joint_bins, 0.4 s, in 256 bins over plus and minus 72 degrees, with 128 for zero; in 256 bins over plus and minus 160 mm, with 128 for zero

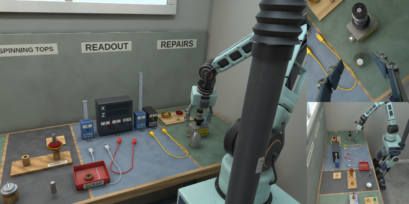R joints 77 34 72 126 118 -38 60, 467 -145 125, 30 -10 -95, -41 -91 -3, 75. Torso joints 404. Base. Camera -348 456 621, 84 -39 -38, -41 -91 3

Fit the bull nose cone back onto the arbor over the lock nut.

128 129 127 131 122 131 123 139 128 128 128 128
